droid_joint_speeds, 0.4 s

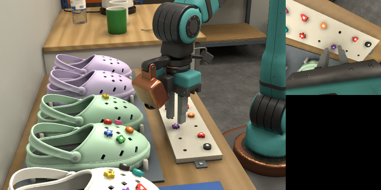R joints -58 -1 113 0 68 4, 358 478 41, 0 0 -100, -81 59 0, 27. Camera 264 1239 446, 20 -89 -41, -98 -21 -3

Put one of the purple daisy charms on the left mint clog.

[0.00, 0.04, 0.06, 0.00, -0.09, 0.00, 1.00]
